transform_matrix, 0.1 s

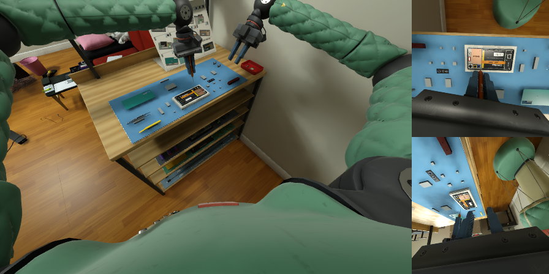R 708 -292 187, -27 58 -77, -91 -42 1, 31. L 753 -104 135, -15 -7 -99, -23 97 -3, 12. Base. Camera 132 -22 505, 53 -13 -83, -24 -97 0
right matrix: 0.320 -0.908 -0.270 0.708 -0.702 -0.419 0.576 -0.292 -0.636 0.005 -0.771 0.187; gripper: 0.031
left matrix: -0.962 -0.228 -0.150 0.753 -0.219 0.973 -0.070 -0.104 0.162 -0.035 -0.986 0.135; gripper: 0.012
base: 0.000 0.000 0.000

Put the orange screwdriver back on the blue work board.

right matrix: 0.303 -0.912 -0.277 0.735 -0.672 -0.411 0.616 -0.243 -0.675 0.000 -0.738 0.196
left matrix: -0.835 -0.527 -0.160 0.753 -0.502 0.848 -0.170 -0.095 0.225 -0.062 -0.972 0.140; gripper: 0.000
